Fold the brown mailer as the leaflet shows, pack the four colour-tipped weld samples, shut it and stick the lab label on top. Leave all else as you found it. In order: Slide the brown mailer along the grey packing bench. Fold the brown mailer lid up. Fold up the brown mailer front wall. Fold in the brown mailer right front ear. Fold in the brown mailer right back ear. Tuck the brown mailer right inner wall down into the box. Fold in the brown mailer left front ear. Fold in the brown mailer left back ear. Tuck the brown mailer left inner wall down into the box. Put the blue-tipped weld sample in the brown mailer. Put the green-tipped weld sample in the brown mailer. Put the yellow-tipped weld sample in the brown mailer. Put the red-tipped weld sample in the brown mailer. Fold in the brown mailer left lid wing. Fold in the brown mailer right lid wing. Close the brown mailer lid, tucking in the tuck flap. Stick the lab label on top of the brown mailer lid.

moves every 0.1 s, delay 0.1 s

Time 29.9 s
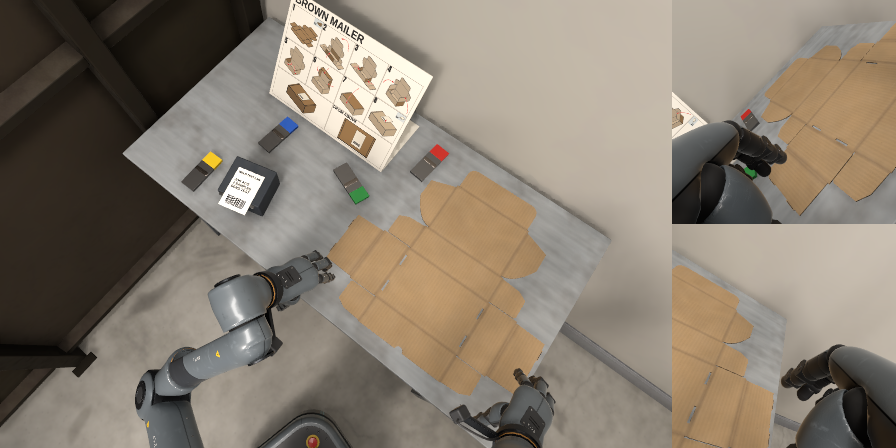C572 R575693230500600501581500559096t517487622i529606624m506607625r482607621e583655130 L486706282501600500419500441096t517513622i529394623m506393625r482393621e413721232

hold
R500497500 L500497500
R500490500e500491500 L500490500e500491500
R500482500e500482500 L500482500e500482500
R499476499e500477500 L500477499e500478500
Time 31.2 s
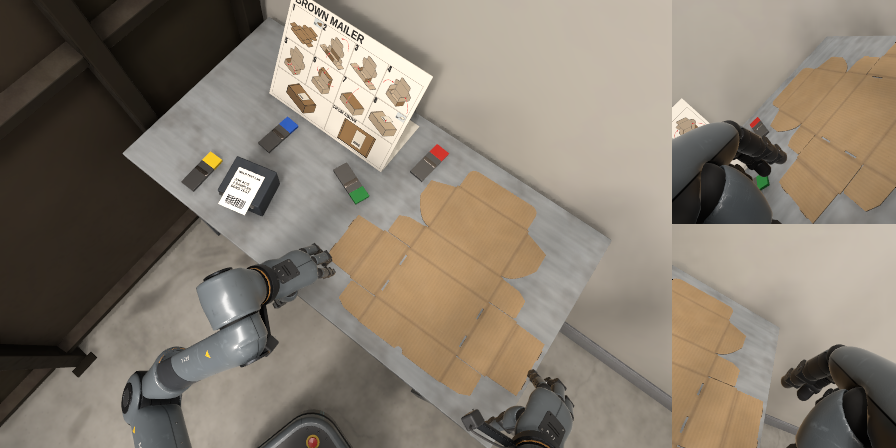C572 R575680230500600501581500559096t517487622i529606623m506607625r482607621e583641130 L486693282501600500419500442096t517513622i529394623m506393625r482393621e413707232

B500500501
B504500509
B511500523
R500501502 L500500502 B519501541
L500502503 B525501555
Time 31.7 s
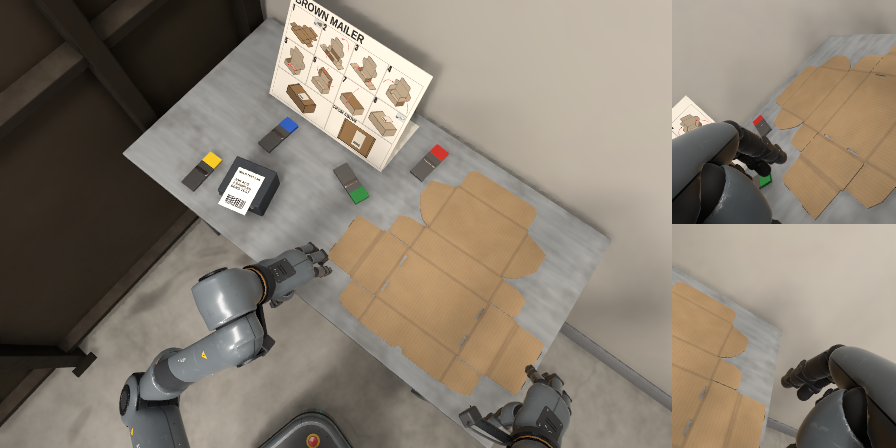C572 R573679235500600501578499562096t517487622i529606623m506607625r482607621e587641139 L481692283501600500421500438096t517513622i529394623m506393625r482393621e410707231

L499502503 B529502564
R499500502 B532502569
B533502570
B531502565
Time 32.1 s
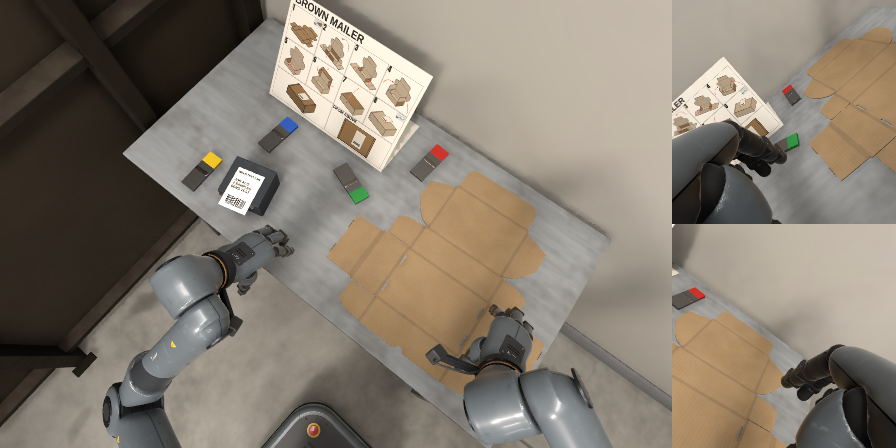C572 R560680263500600501565500576096t517487622i529606623m506607625r482607621e592641172 L461692292501600500435500424096t517513622i529394623m506393625r482393621e401707226

B527502557
B521501545
B514501529
R501498497 L501498497 B507500513
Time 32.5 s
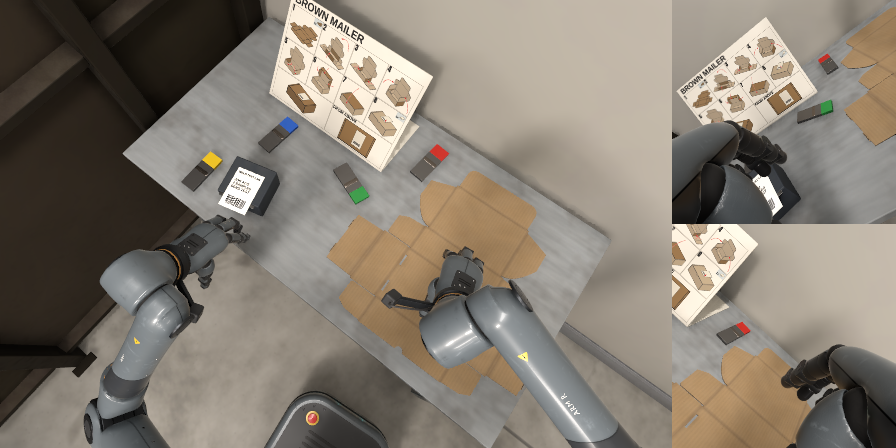C572 R546680283500600500552500586096t517487622i529606623m506607625r482607621e592641195 L443693296501600500448500415096t517513622i529394623m506393625r482393621e396707221

R502498496 L502498498
R502499497
hold
hold
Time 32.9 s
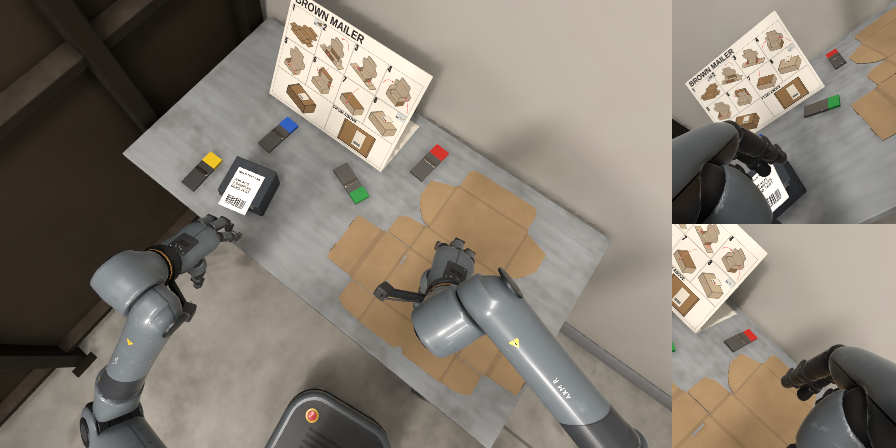C572 R545680284500600501551500586096t517487622i529606623m506607625r482607621e593641196 L443692296501600500449500414096t517513622i529394623m506393625r482393621e396707222

hold
hold
hold
L515498507505502497500
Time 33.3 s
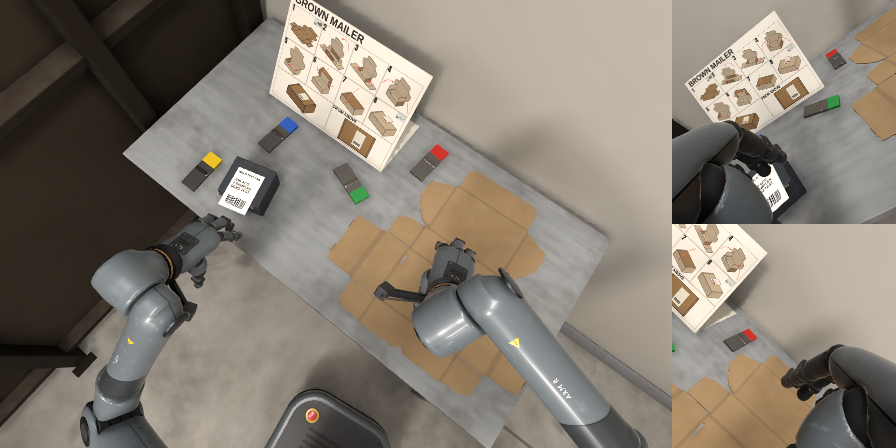C572 R545680284500600500551500586096t517487622i529606623m506607625r482607621e593641196 L443692296501600500449500414096t517513622i529394623m506393625r482393621e396707222

L530498517510504494500
L539501522510504494500
L544505522509503495500
L546507522508503496500
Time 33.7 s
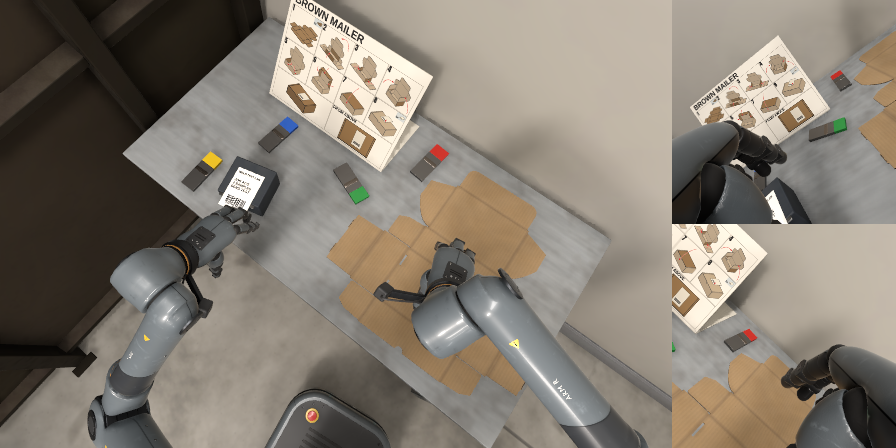C572 R545680284500600501551500586096t517487622i529606623m506607625r482607621e593641196 L456693303508599511445514417096t517513622i529394623m506393625r482393621e400709226

L546508522507503496500
L546509522507502495500
R501500500 L546510522506502495500
L546511521506502496500
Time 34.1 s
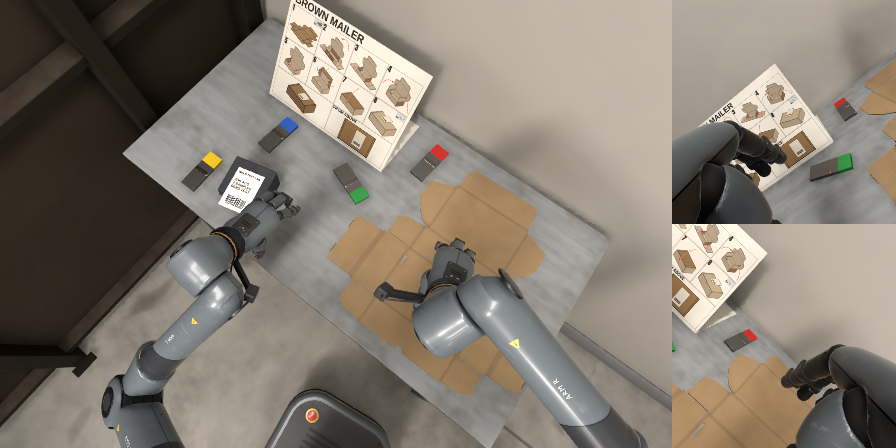C572 R545680284500600501551500586096t517487622i529606623m506607625r482607621e593641196 L476696313515597520444525421096t517513622i529394623m506393625r482393621e406709233

L546511521506502496500
L546512521506502496500
L546514521506502496500
L545515521506502495500
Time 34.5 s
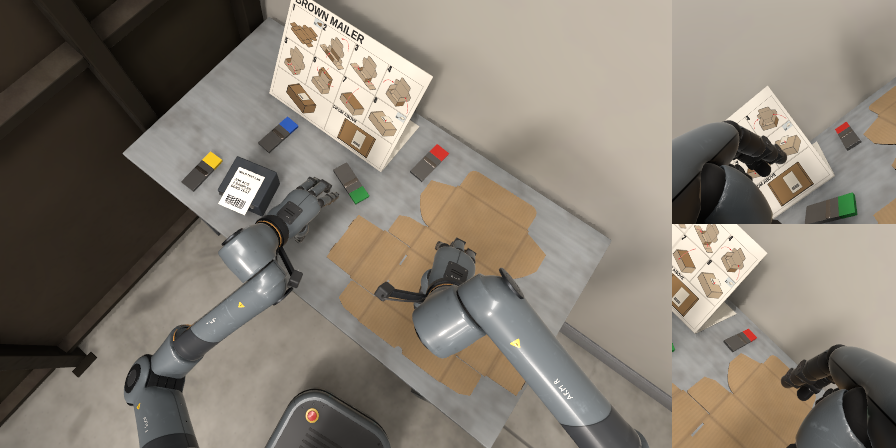C572 R545680284500600501551500586096t517487622i529606623m506607625r482607621e593641196 L496701322520594526443533425096t517513622i529394623m506393625r482393621e416711241

L544516521506503495500
L544517520506503496500
L544518520506502496500
L543520520506502495500
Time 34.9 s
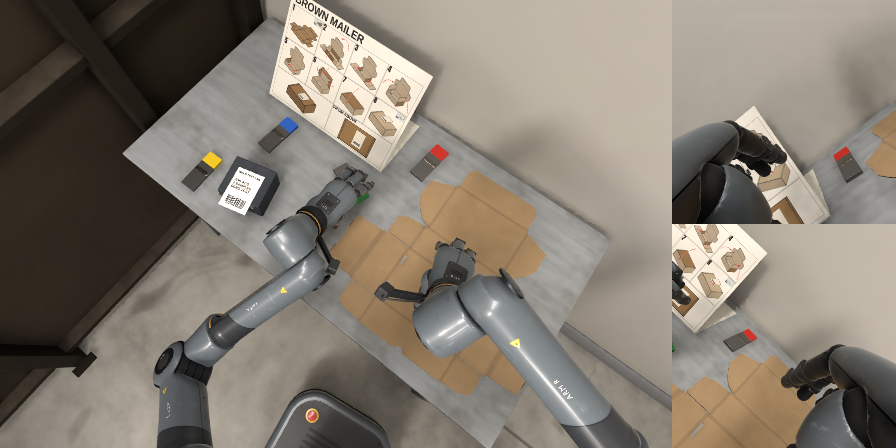C572 R545680284500600501551500586096t517487622i529606623m506607625r482607621e593641196 L515708331527591533442543430096t517513622i529394623m506393625r482393621e429714245

L543523519506502495500
L541526519507502494500
L538529518507503494500
L534535516507503494500
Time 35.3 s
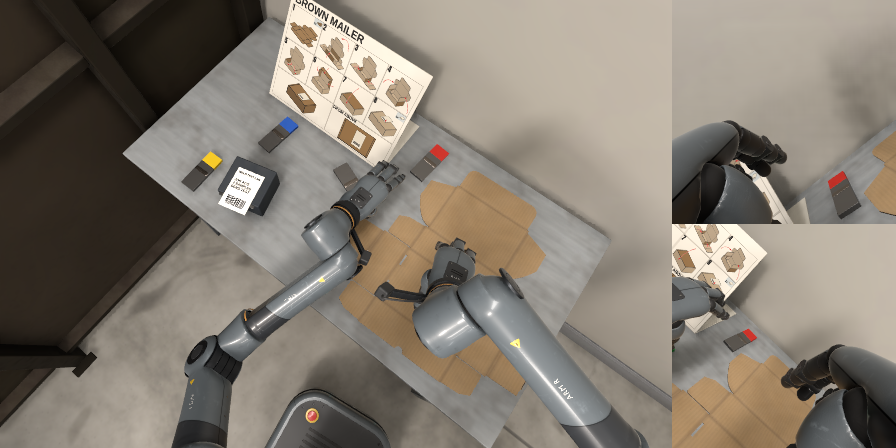C572 R545680284500600501551500586096t517487622i529606623m506607625r482607621e593641196 L534718339535585539444553436096t517513622i529394623m506393625r482393621e443717246

L528536513508503494500
L517525507505502496500
hold
L499500500501500499500
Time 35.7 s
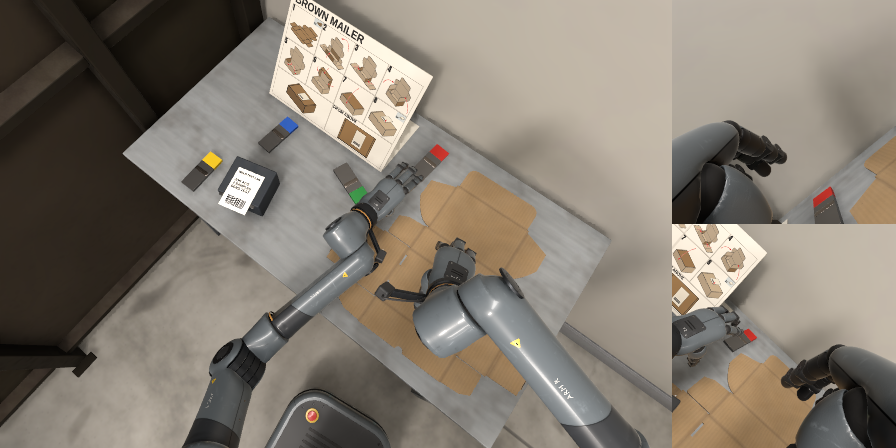C572 R545680284500600500551500586096t517487622i529606623m506607625r482607621e593641196 L544729344542579544445561443096t517513622i529394623m506393625r482393621e451719244

hold
L500500500
R500500500
R498501500500500501500
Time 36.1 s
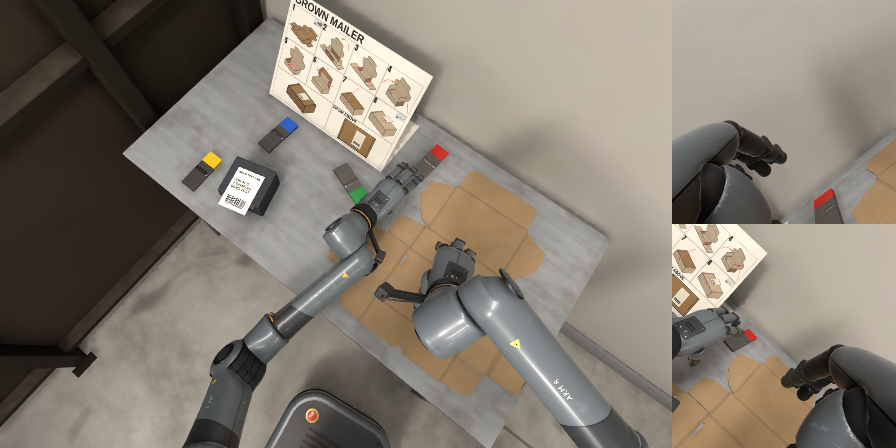C572 R545680284500600501551500586096t517487622i529606623m506607625r482607621e593641196 L544729344543579544445562443096t517513622i529394623m506393625r482393621e450719244

R494502501501500504500
R488504502502500508500
R482507503502499513500
R477508504503499518500e504513500
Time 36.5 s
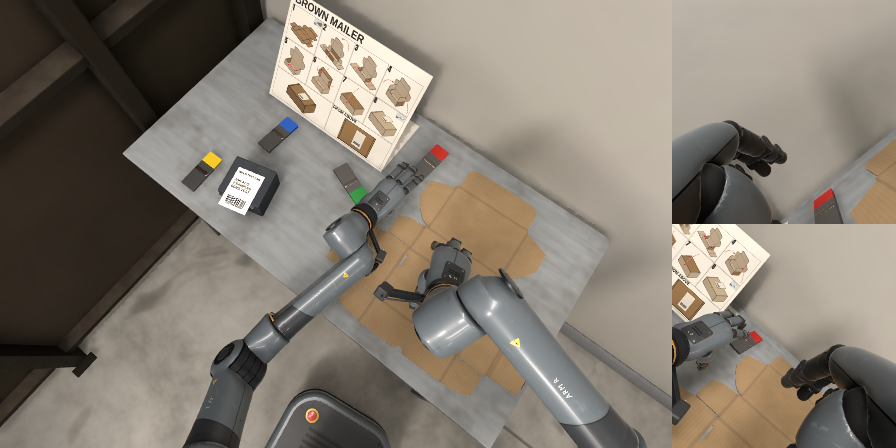C572 R541681285491600502550502586096t517487622i529606623m506607625r482607621e594645196 L544729344543579545445562443096t517513622i529394623m506393625r482393621e451719244

R472507505504500522500e505515499
R467503505504501527500e505522500
R463499504504502532500e505526500
R462494505503504537500e507528496
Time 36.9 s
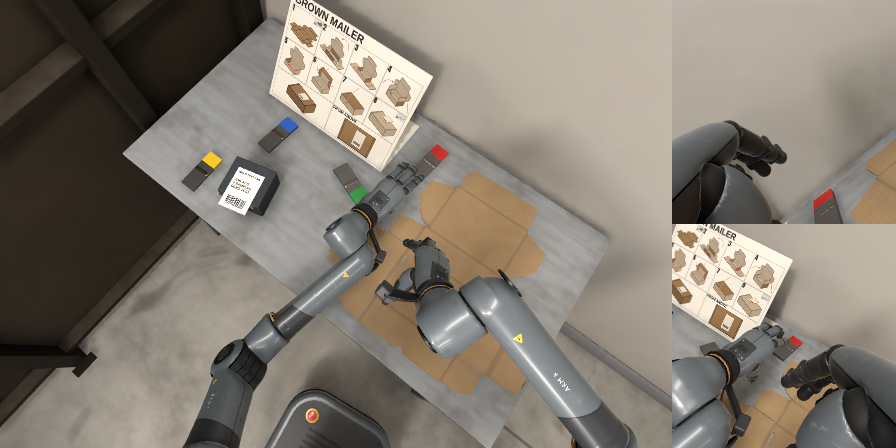C572 R527683287457590508547515587096t517487622i529606623m506607625r482607621e596653196 L544729344543579545445562443096t517513622i529394623m506393625r482393621e451719244

R464487505503506542500e506531496 Le500502501
R468477506502508546500e506536494
R476468507500510550500e505538492
R489461508499512554500e505540489
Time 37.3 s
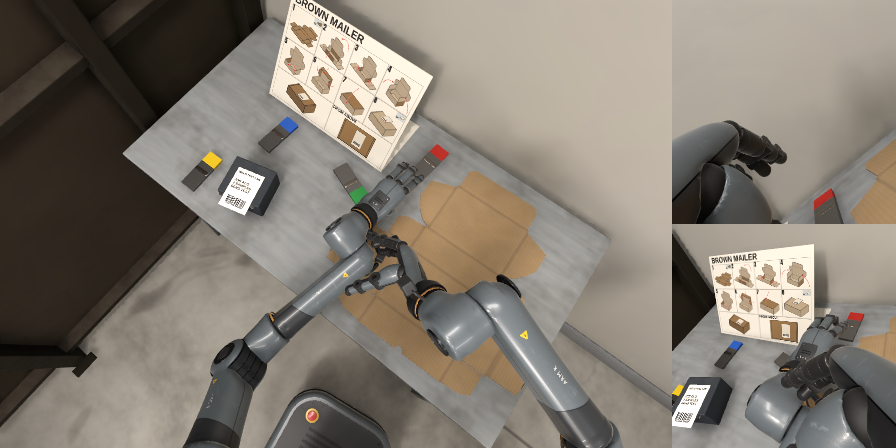C572 R511674291414547518538539584096t517487622i529606623m506607625r482607621e598667194 L544729344543579545445562443096t517513622i529394623m506393625r482393621e451719244

R506456511498514558500e504542486
R526453513496515561500e502545483 L500500500
R547455515495517564500e500544481
R569464514494519566500e499543478
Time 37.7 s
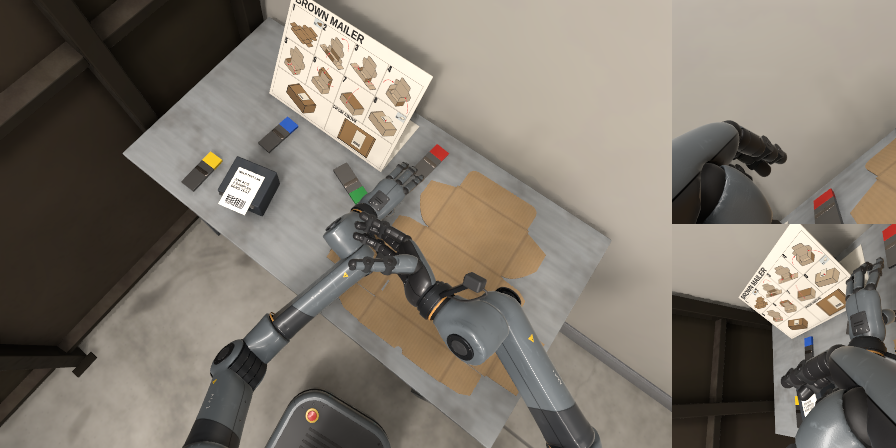C572 R517652296413468537509564577096t517487622i529606623m506607625r482607621e599685187 L544729344543579544445562443096t517513622i529394623m506393625r482393621e450719244

R589477512494520567500e497544475
R607493507495521568500
R620514499496523568500e491543470
R626536488497526567500e490539467
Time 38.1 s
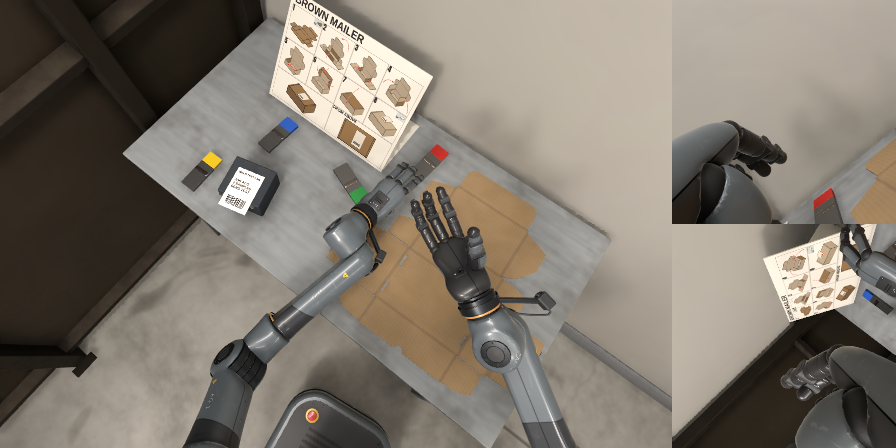C572 R560644300490418557468557576096t517487622i529606623m506607625r482607621e597702176 L544729344543579544445562443096t517513622i529394623m506393625r482393621e450719244

R628556475499528566500e487537466
R626577462501529569500e483536467
R612590457503527573500e479533472
R581587465505519570500e477526483
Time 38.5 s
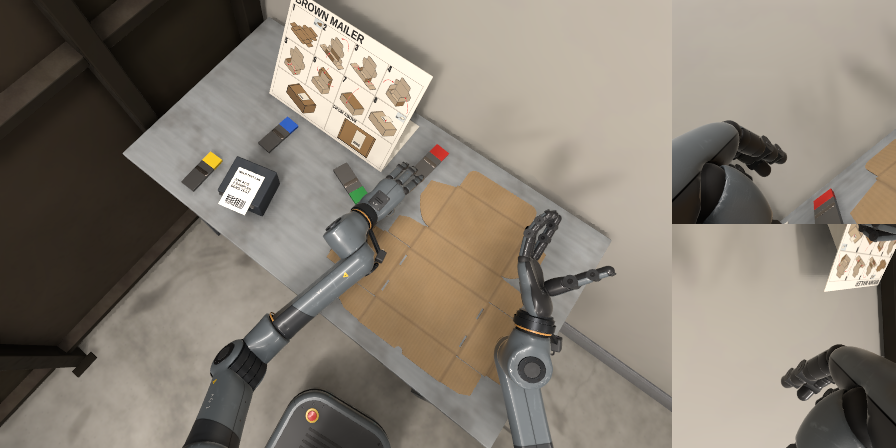C572 R618672286581457541463517591096t517487622i529606623m506607625r482607621e590717162 L544729344543579544445562443096t517513622i529394623m506393625r482393621e450719244

R547572480508510561500
R522558493510504554500 L498500501
R508548500511501549500
R500541503511500545500 L500500500
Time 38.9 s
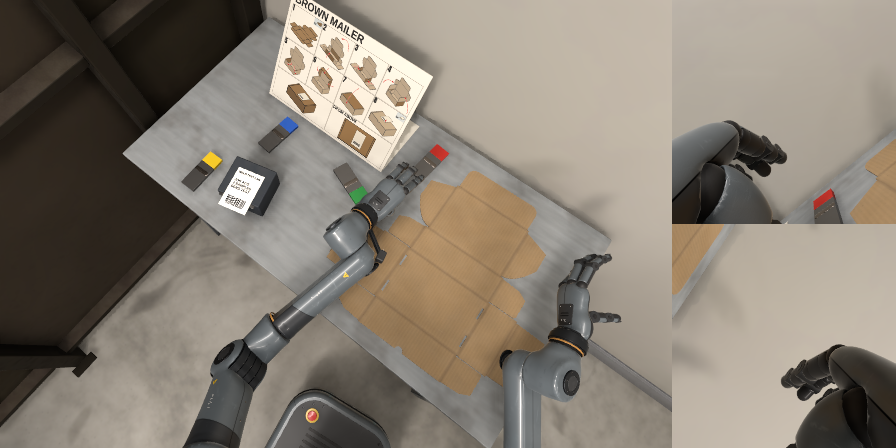C572 R636705278589533530477476595096t517487622i529606623m506607625r482607621e582724161 L543729344543579545445562443096t517513622i529394623m506393625r482393621e450719244

R496536503511500542500
R492531503510501539500
R491526502509501535500
R490521503509500530500
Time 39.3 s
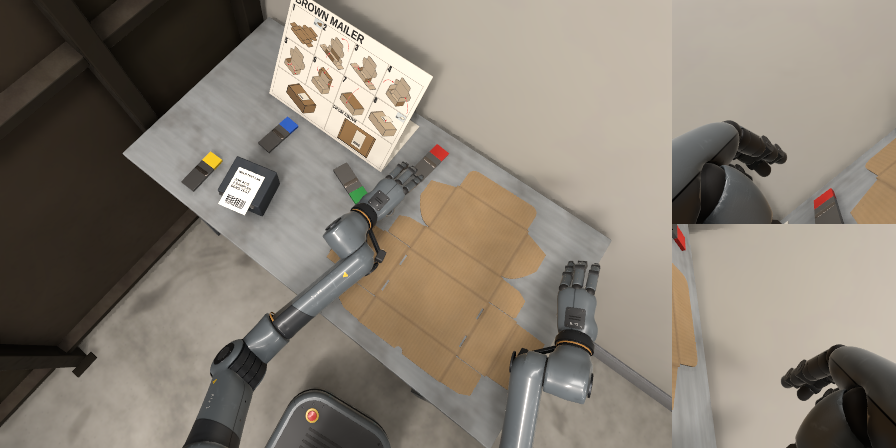C572 R633721280556573539501453588096t517487622i529606623m506607625r482607621e576726162 L543729344543579545445562443096t517513622i529394623m506393625r482393621e450719244

R489517503508500526500e488505503
R490513502506501522500e488504503
R491510501505501518500e492502502
R493507501504500514500e495502501
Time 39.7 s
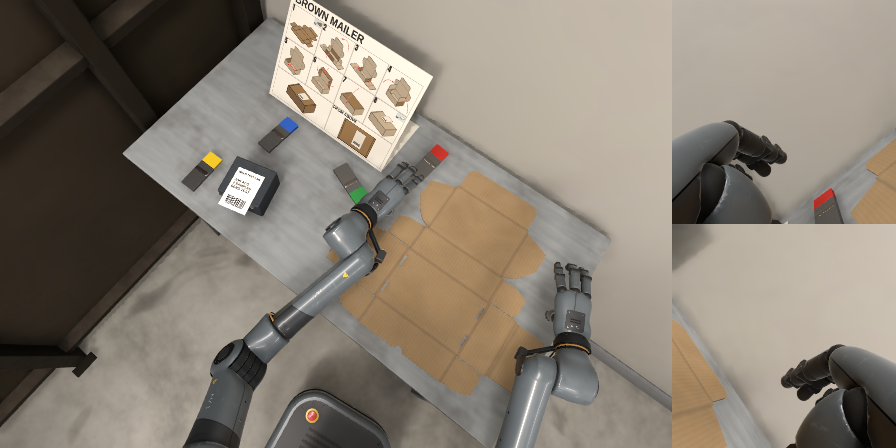C572 R627729281527584548520447582096t517487622i529606623m506607625r482607621e572728163 L543729344543579545445562443096t517513622i529394623m506393625r482393621e450719244

R496504501503500509500 L501500499
R498501500501500504500
R499500500
R500500500500500500500
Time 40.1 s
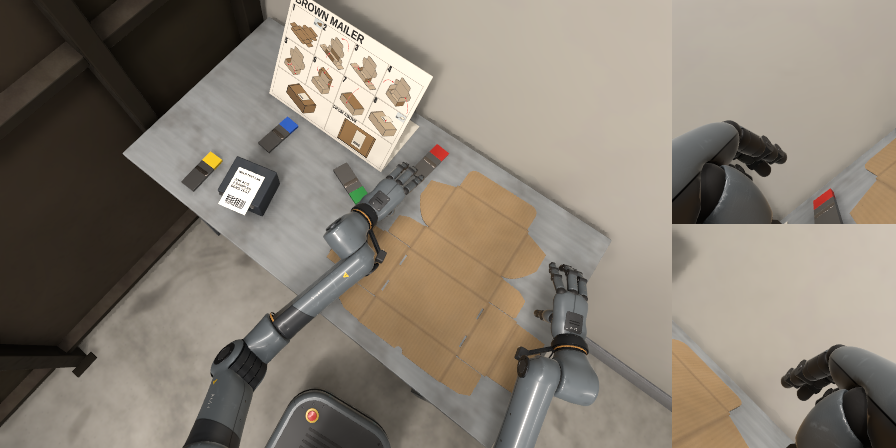C572 R625731282517584551527446580096t517487622i529606623m506607625r482607621e571728163 L544729344543579544445562443096t517513622i529394623m506393625r482393621e451719244

hold
hold
R500510500e504500495 L500510500
R500520500e506500491 L499520500
R501523500e504501492 L500523500
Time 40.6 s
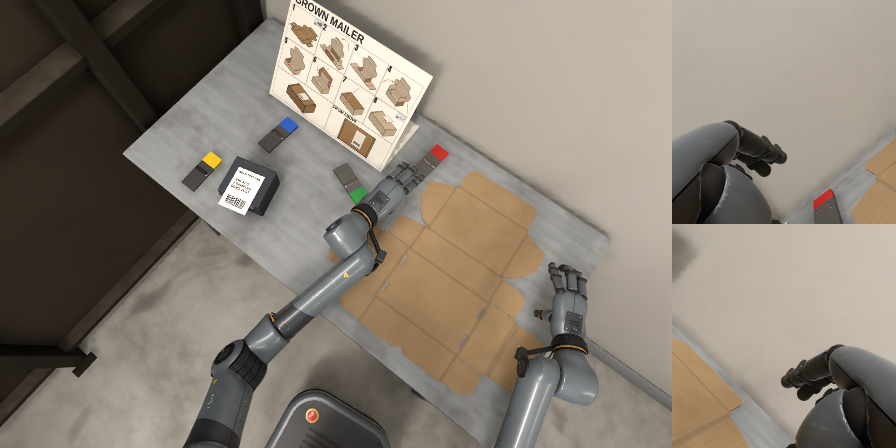C572 R625734282517585551527447580096t517487622i529606623m506607625r482607621e572728161 L544732344543579544446562443096t517513622i529394623m506393625r482393621e451720243

R501519500e500501496 L500519500
R500516500 L500516499
R499512500 L499513499
R499507500 L500507500
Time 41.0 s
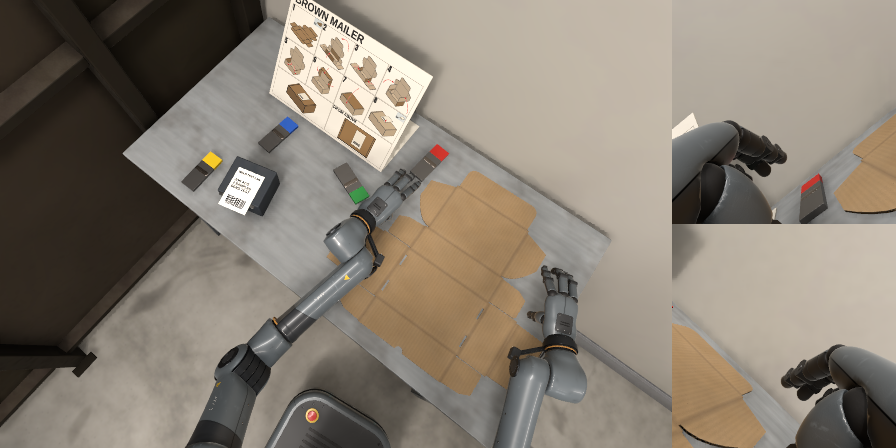C572 R626742282517584551527446580096t517487622i529606623m506607625r482607621e572729160 L544740344543579544446562443096t517513622i529394623m506393625r482393621e453721241

hold
hold
hold
R500502500 L499502500
R500504500 L499505500
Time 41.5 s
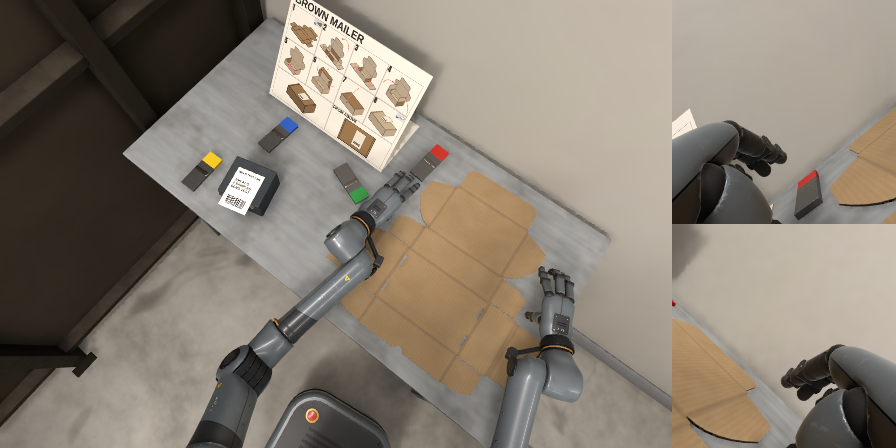C572 R625743282517584551527446580096t517487622i529606623m506607625r482607621e572729160 L544741344543579545446562443096t517513622i529394623m506393625r482393621e453722241

R500506500 L500507499
R500506500 L501506499
R500506499 L500506500
R500505499 L500505500
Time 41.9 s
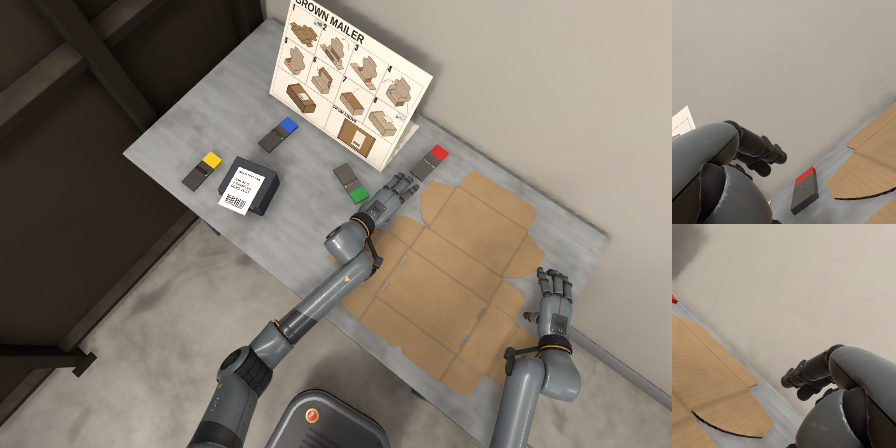C572 R625745282517584551527446580096t517487622i529606623m506607625r482607621e571729160 L544744344543579545446562443096t517513622i529394623m506393625r482393621e454722240

R500504500 L500503500
L500503500
hold
hold
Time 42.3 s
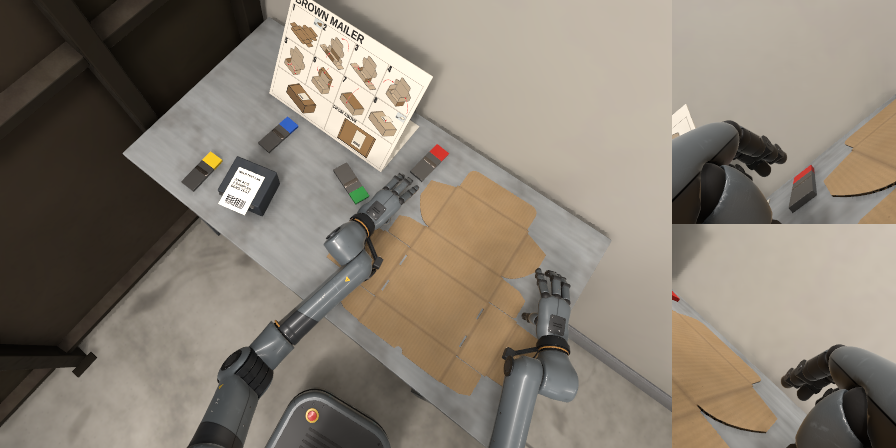C572 R625747282517584551527446580096t517487622i529606623m506607625r482607621e571729160 L544745344543579544445562443096t517512622i529394623m506393625r482393621e454722240

R500502500 L500504500
R500504500 L500505500t501501500
hold
Lt501502499
hold
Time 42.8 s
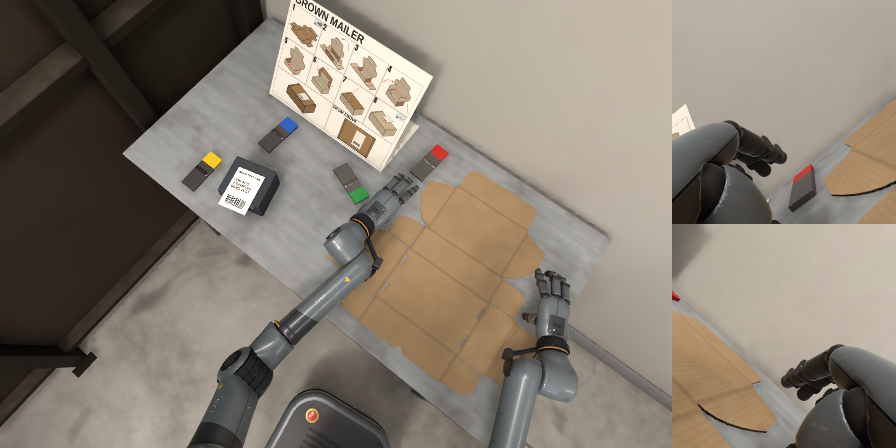C572 R625747281517584551526446580096t517488622i529606623m506607625r482607621e571729160 L543745343543579544445562443096t517512622i529394623m506393625r482393621e454722241

hold
Lt501502500
Rt501498499 Lt501502500
hold
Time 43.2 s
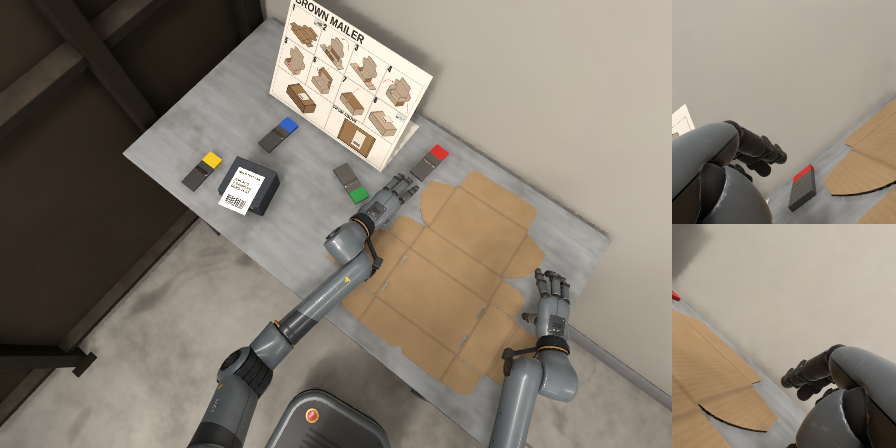C572 R625747281517584551527446580096t517488622i529606623m506607625r482607621e571729160 L544745343542579544445561443096t516512622i529394623m506393625r482393621e454722241

Lt502503499
hold
hold
Lt502504499
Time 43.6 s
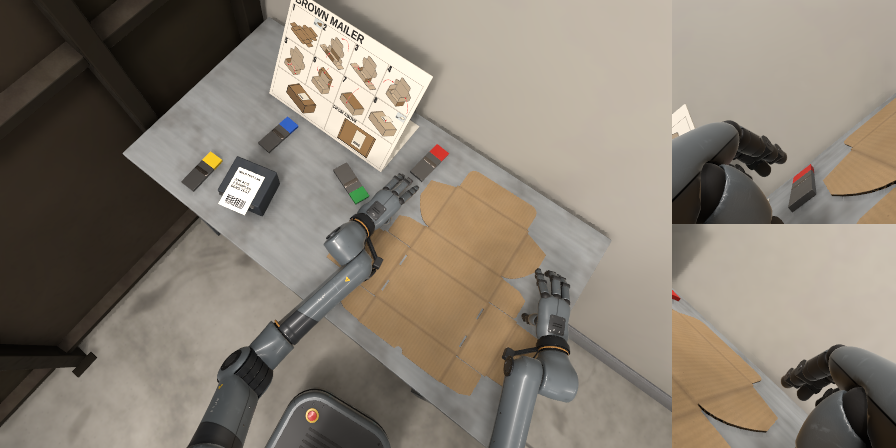C572 R625747281517585550527447580096t517487621i529606623m506607625r482607621e571729160 L544745343543579544445562443096t517512622i529394623m506393625r482393621e454722241

hold
R500504502 L499505501t502504498
Lt502505498
R500504501
Rt501501500
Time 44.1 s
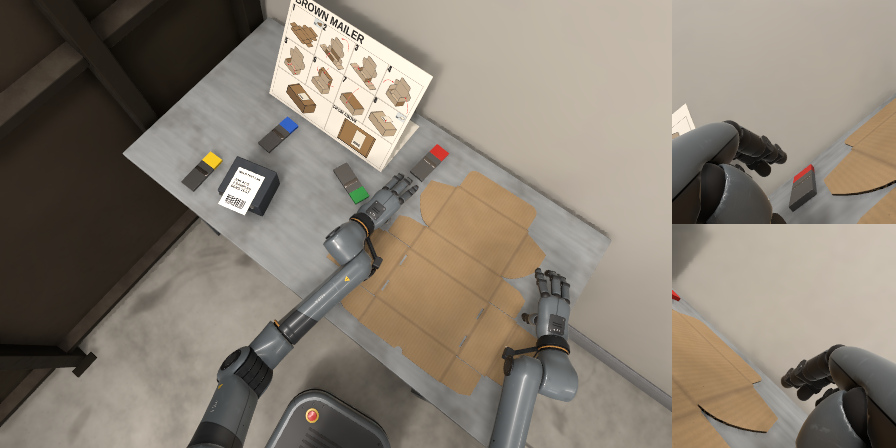C572 R625747282517585550526447580096t517486621i529606623m506607625r482607621e571729160 L543745344543579545445562443096t518512622i529394623m506393625r482393621e454722241

Rt501502500 Lt500506498
hold
Rt501503501 L500505500
Rt501503501
Rt502505501
Rt502505501 Lt500506498
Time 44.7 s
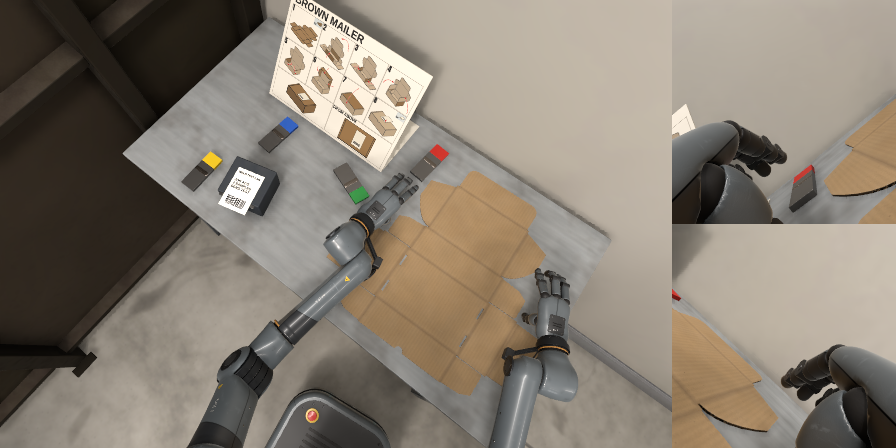C572 R625747282517585550527447580096t517490622i529606623m506607625r482607621e571729160 L543745344543579545445562443096t517512622i529394623m506393625r482393621e454722241

Rt501503501
Rt500501500
hold
R501502500 L501506500
hold
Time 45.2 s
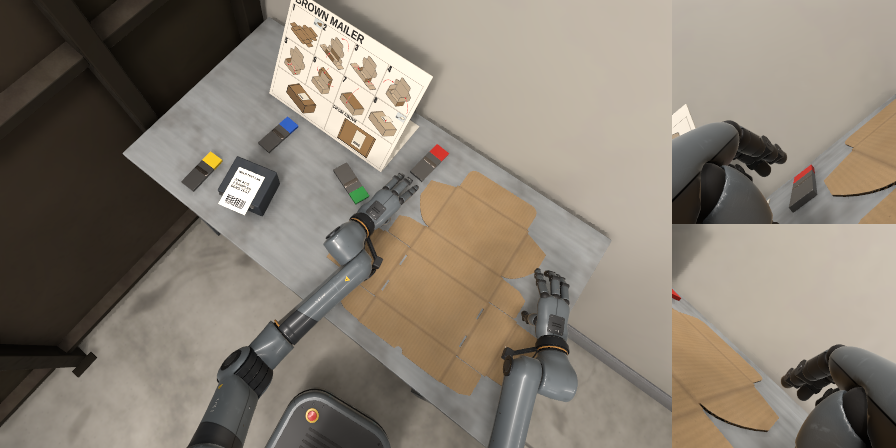C572 R625747282517585551527447580096t518493622i529606623m506607625r482607621e571729160 L544745344543579545445562443096t517513622i529394623m506393625r482393621e454722241

Rt500499500 L500506500
hold
Rt499499500
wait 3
R495503498499499501500 L500506491499501501500
R489504494498499501500e500503491 L500507483497501502500
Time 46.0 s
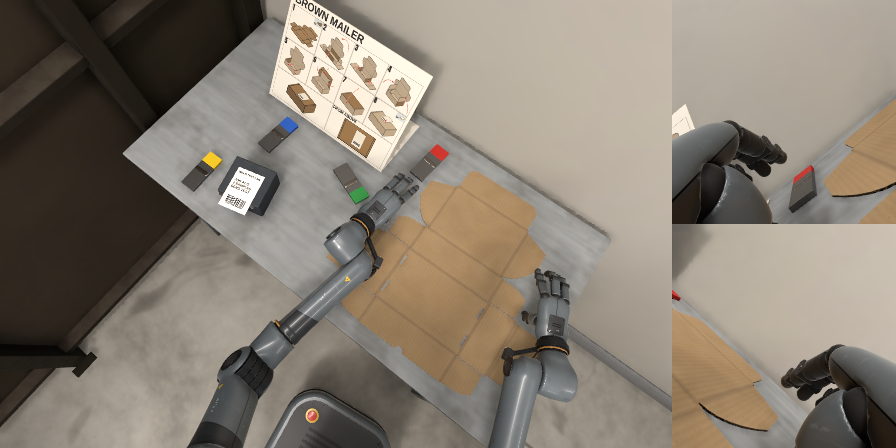C572 R625747281517585550527447581096t517494622i529606623m506607625r482607621e571729159 L544745342542579544445561443096t516513622i529394623m506393625r482393621e453722240

R486505491497499501500 L499508479497501503500
R487505489497499501500 L498508478497501503500t502506498
R490505488496499501500 L497508478496501503500t503506498
R493506486496500501500 L496508479496501503500
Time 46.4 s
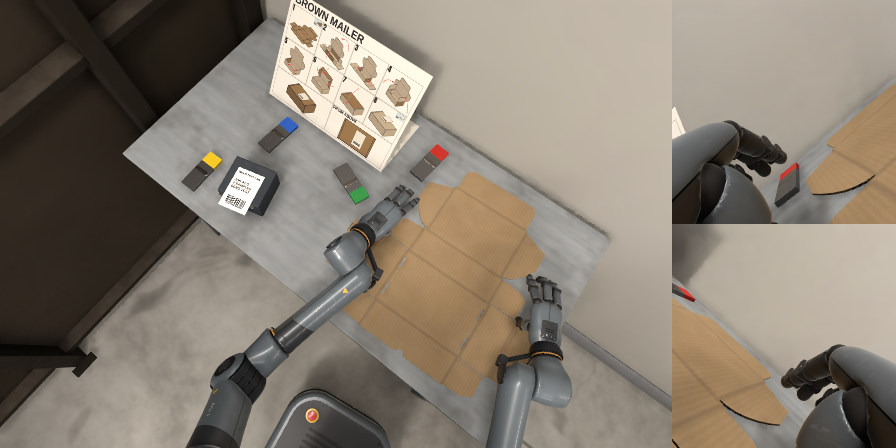C572 R619748277515587547526451583094t517496623i529606623m506607625r482607621e570731155 L543746333539583539441556442096t516512622i529394623m506393625r482393621e448725237

R495506485496501502500 L495508479496501503500t503507497
R496506484496501502500t502496499 L494508479496501503500t504507497
R496506484496501502500 L495507479496501503500
R496506483496501501500t503495499 L495507479497501503500
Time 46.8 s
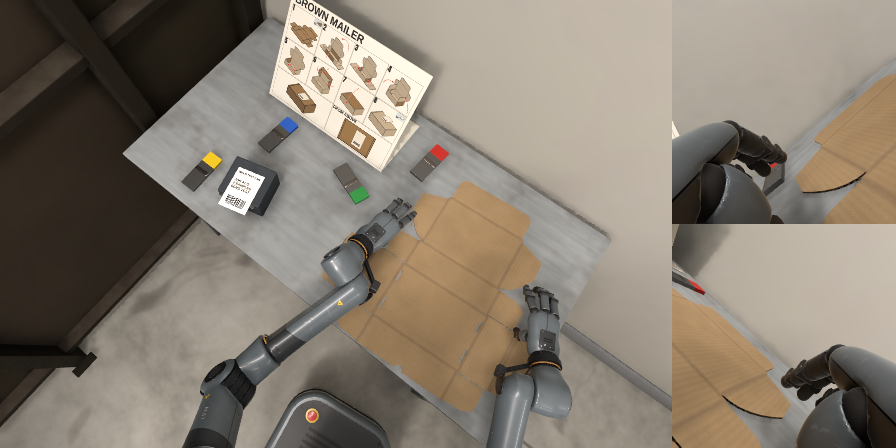C572 R617749270514590541528456586093t517497623i529606623m506607625r482607621e569732150 L540747324535587534437549440096t516515621i529394623m506393625r482393621e443726234

R496505483496501501500 L495506479497501503500t504504499
R496506483496501502500 L495506478496501503500t504503500
R496506483497501502500 L495507478496501503500t504502500
R496506485497501501500 L496507480497501502500t504502500
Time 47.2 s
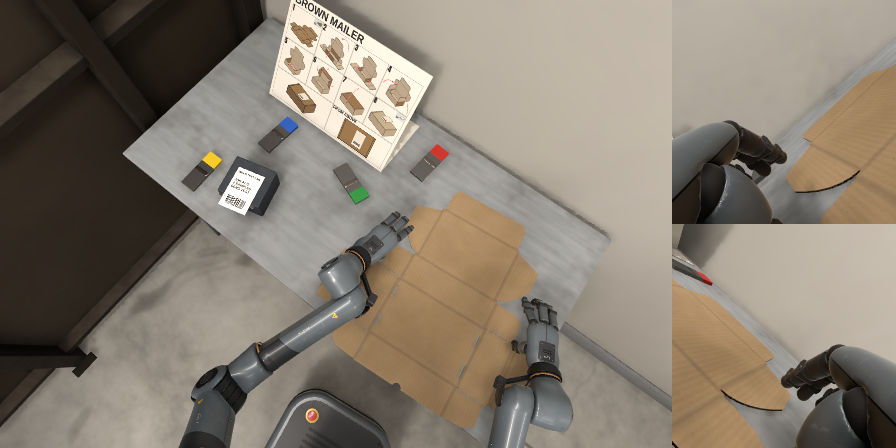C572 R616749262513592536530461587093t518497623i529606623m506607625r482607621e567733145 L537748316531590530433543439096t517515621i529394623m506393625r482393621e439727231

R498505490498501501500 L498506487498500501500t504502499
R499505497t502495500
R500505500 L501506498499500500500t504502499
hold
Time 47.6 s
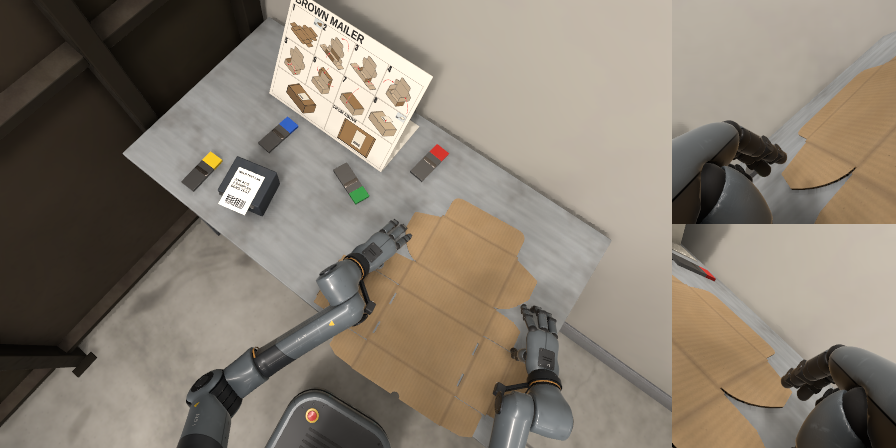C572 R615750260512593535531463588093t518497623i529606623m506607625r482607621e567734143 L537748313530591528432541439096t517514621i529394623m506393625r482393621e437728230

Lt504501500
Rt503495499 Lt504500501
Lt504499501
Lt504498501
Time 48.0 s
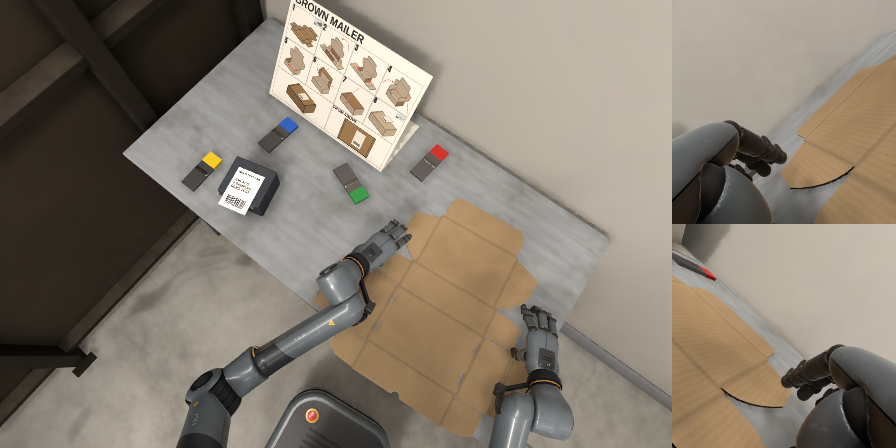C572 R615750260512593534531464588093t518497623i529606623m506607625r482607621e567733143 L536748312530591528432541439096t517513622i529394623m506393625r482393621e437728230

hold
hold
Lt504498501
hold
Lt505498501
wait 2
R500498502 L503498500
R501491503 L504492500
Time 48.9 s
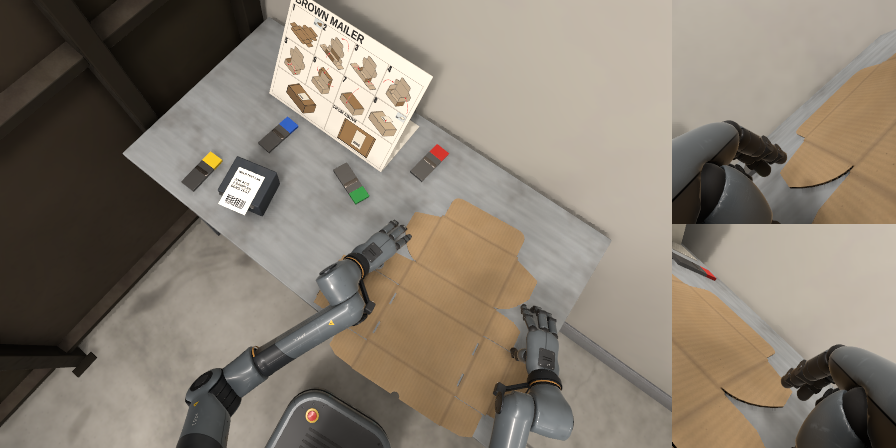C572 R615750260512593534531464588093t518497623i529606623m506607625r482607621e567733143 L536748312529592527432540439096t517512622i529394623m506393625r482393621e437727230

R502484503 L505486495500498499500
R503479501500499500500t499496500 L504485487499496499500t499500500
R505479498499496500500t497495500 L504487476499494500500t496502499
R508482496499493499500t497496499 L506489466498493501500
